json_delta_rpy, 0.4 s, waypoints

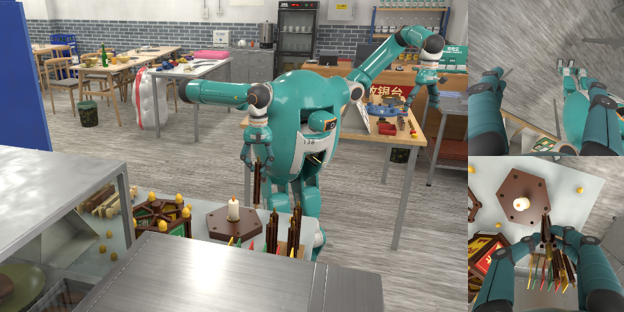R 391 -404 252, 0 1 -100, 39 92 1, 12, tips 0 -14 144, 12 14 146, -12 15 146. L 340 328 370, 0 0 -100, 0 -100 0, 126, tips 0 75 145, 12 -74 147, -12 -74 147. Base. Camera 1369 -887 756, -85 35 -39, 38 93 0

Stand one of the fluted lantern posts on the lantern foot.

{"right": {"position": {"x": -110.1, "y": -29.0, "z": -20.1}, "rotation": {"roll": 0.9, "pitch": 0.5, "yaw": -11.6}, "grip": 0.00, "thumb": {"thumb_x": 0.0, "thumb_y": 30.4, "thumb_z": -17.6}, "index": {"index_x": 0.0, "index_y": -24.7, "index_z": -12.3}, "middle": {"middle_x": 0.0, "middle_y": -24.7, "middle_z": -12.3}}, "left": {"position": {"x": 0.1, "y": 0.3, "z": 0.3}}, "base": {"forward": 0.0, "left": -0.1, "turn_left": 0.0}}
